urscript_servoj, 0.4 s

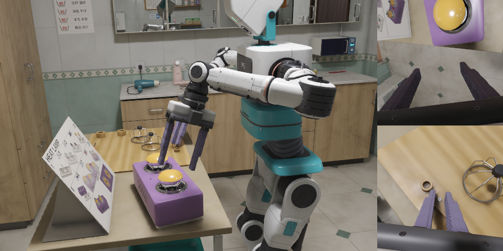R joints 74 85 -107 124 -112 30 0, 399 -277 41, 40 39 -83, 69 -72 0, 20. L joints 96 79 -86 120 -102 89 -37, 447 392 222, 33 13 -94, -92 -18 -35, 85. Torso joints 387. Base. Camera 519 1317 625, -11 -95 -30, -99 13 -4
servoj([1.2858, 1.4918, -1.8665, 2.1686, -1.9462, 0.5220, 0.0060]) # right
rq_move(215) # right
servoj([1.6804, 1.3761, -1.5076, 2.1006, -1.7880, 1.5459, -0.6545]) # left
rq_move(86) # left
set_torso([0.387])
set_base([0.000, 0.000, 0.0000])

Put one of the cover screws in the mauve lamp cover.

servoj([1.2872, 1.4913, -1.8661, 2.1644, -1.9284, 0.5220, -0.0179]) # right
rq_move(255) # right
set_base([0.000, 0.000, 0.0004])
